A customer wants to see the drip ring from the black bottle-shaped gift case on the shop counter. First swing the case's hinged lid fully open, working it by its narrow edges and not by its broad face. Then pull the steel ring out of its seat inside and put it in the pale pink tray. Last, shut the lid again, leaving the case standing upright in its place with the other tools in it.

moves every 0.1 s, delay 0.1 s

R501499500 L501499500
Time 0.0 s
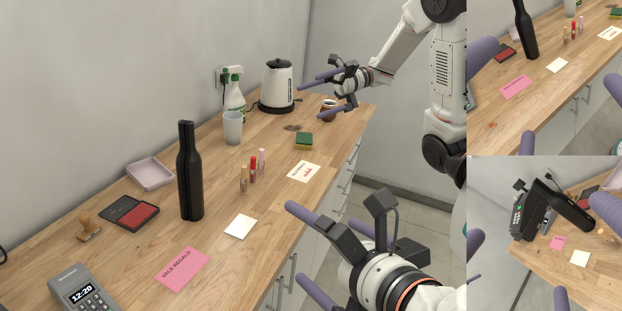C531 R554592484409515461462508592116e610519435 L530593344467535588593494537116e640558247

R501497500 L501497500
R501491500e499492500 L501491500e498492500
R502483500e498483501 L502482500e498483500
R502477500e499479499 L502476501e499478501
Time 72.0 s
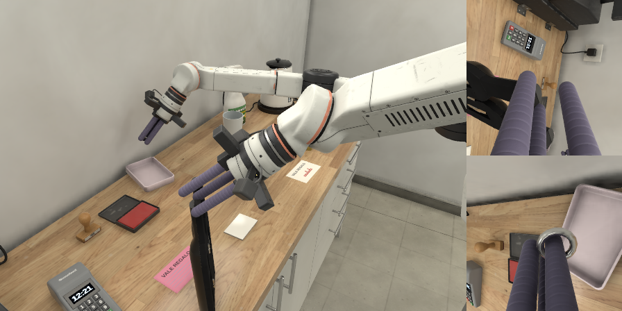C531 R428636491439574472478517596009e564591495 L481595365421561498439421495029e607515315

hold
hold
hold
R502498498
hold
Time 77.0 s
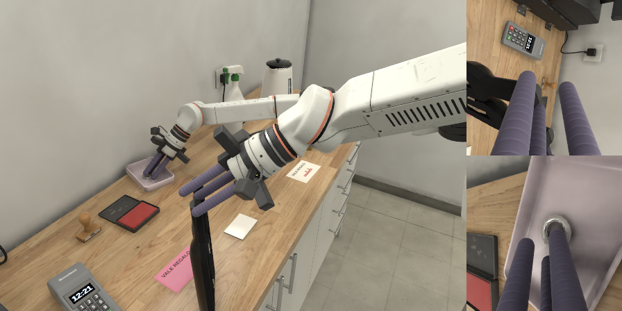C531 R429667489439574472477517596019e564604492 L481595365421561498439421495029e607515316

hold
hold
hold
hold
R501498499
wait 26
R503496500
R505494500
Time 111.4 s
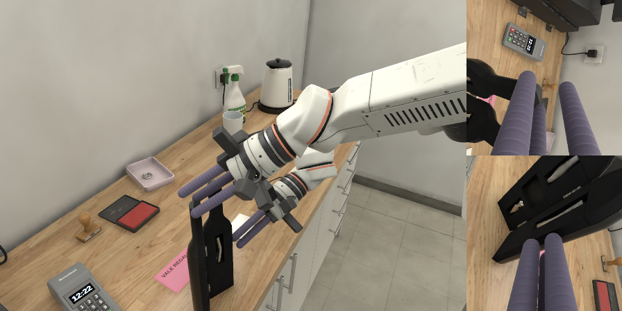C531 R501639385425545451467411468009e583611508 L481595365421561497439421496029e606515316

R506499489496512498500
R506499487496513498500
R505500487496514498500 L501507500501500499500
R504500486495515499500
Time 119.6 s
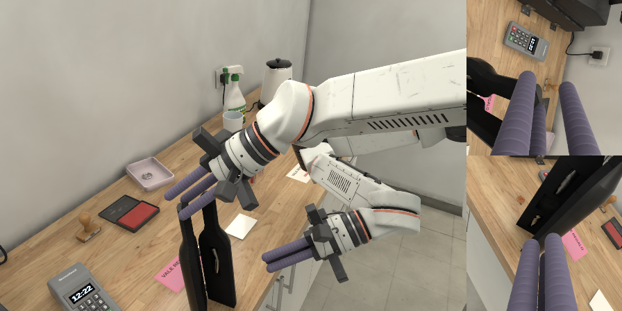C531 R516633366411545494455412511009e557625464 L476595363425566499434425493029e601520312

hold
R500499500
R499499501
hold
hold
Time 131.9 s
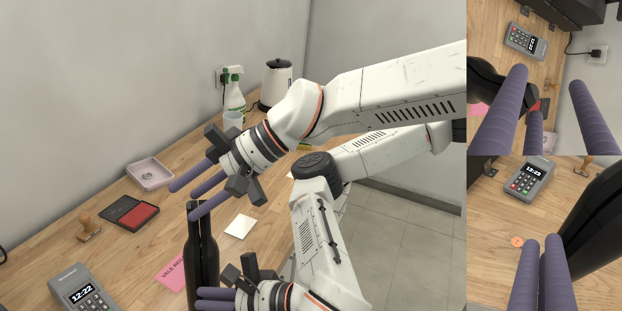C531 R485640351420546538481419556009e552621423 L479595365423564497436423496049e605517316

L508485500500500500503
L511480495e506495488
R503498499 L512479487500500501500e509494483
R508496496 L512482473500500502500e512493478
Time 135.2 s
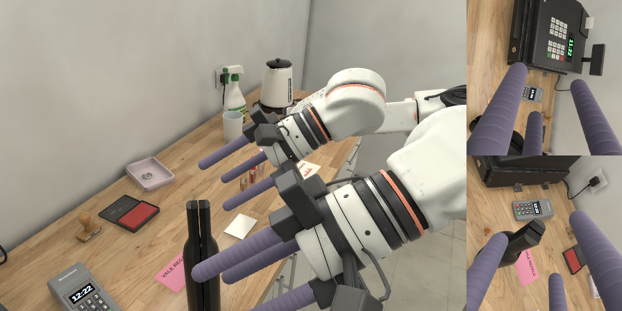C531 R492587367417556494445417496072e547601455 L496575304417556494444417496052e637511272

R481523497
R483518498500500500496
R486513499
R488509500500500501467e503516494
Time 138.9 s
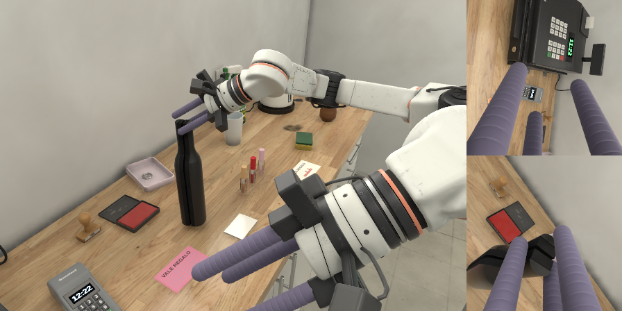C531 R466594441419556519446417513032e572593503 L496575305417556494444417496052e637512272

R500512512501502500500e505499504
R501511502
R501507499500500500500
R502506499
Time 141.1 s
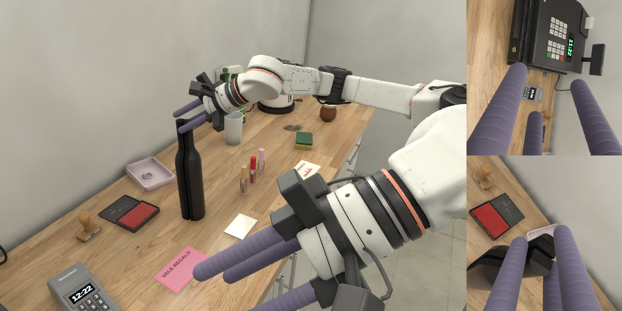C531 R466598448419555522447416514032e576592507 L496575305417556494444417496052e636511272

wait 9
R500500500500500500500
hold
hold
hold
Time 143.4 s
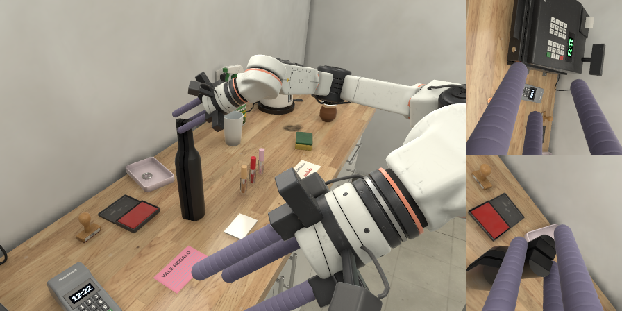C531 R465598448420555522447417514042e576592507 L496575305417556494444417496052e637511272

R503499499
R508500497
R515498495500500499500
R522490493
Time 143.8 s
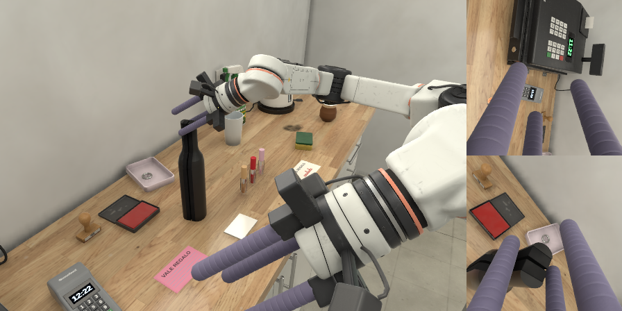C531 R467599448420555522446417514048e577591508 L496575305417556494444417496052e637511272

R526483492
R527478492
R526476492500500500503
R526474492
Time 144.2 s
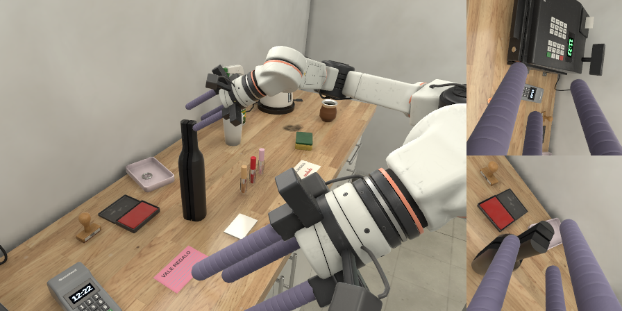C531 R477592445420556522446417514048e579588509 L496575305417556494444417496052e637511272

R525473492500500500504
R522476493e495493497
R517482495e495496496
R509490497
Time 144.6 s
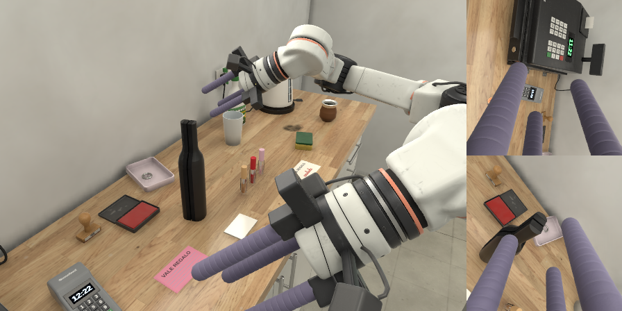C531 R487581442420555522447417514052e579584510 L496575305417556494444417496052e636511272

R503496499
hold
hold
hold
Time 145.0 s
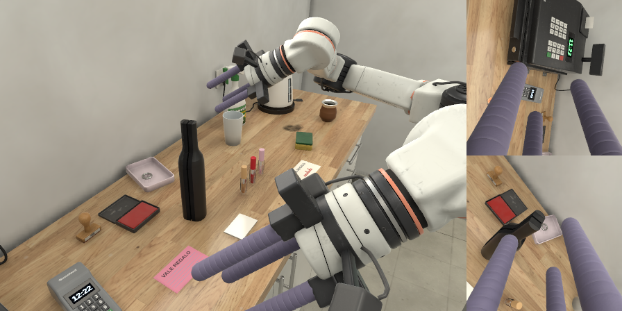C531 R489579442420555522446417514052e578583509 L496575305417556494444417496052e636511272

hold
R502498498
hold
hold
hold
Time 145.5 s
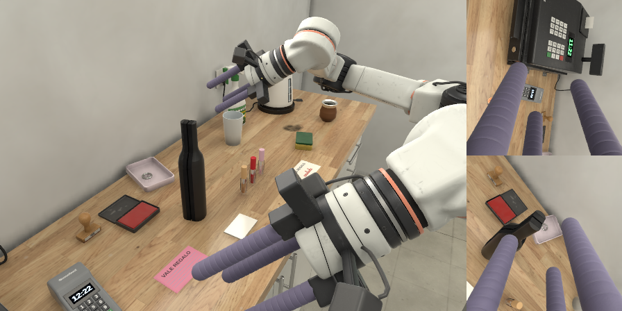C531 R489579441420555522446417514052e578583509 L496575305417556494444417496052e636511272

hold
hold
hold
hold
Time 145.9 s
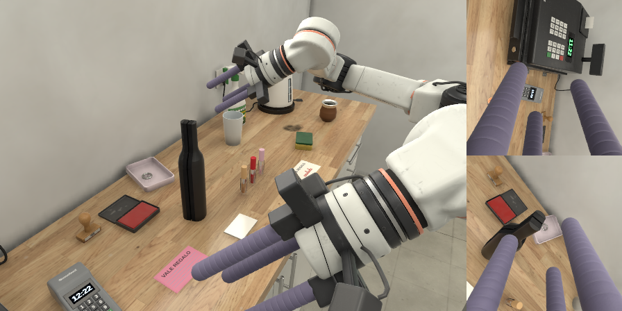C531 R489579441420556522446417514052e578583509 L496575305417556494444417496052e636511272

hold
hold
hold
hold
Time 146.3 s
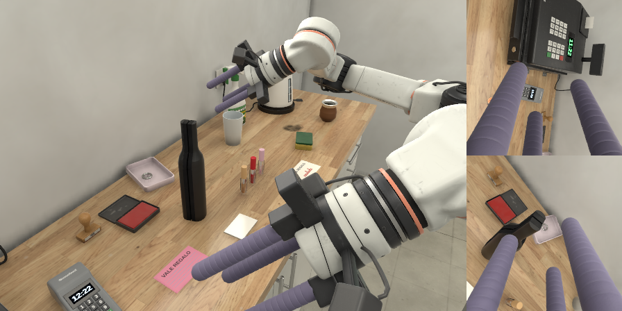C531 R489579441420556522446417514052e578583509 L496575305417556494444417496052e636511272

done
